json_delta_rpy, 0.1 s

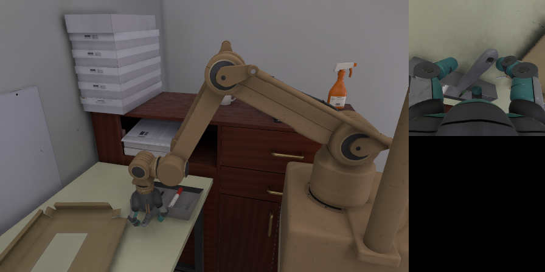R 625 32 60, 6 -11 -99, 100 1 6, 72, tips 0 -47 120, 40 23 120, -40 23 120. Camera 222 723 699, 25 -88 -40, -96 -27 0

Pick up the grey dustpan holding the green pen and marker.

{"arm": {"position": {"x": 0.9, "y": -0.9, "z": -7.6}, "grip": 0.55}}
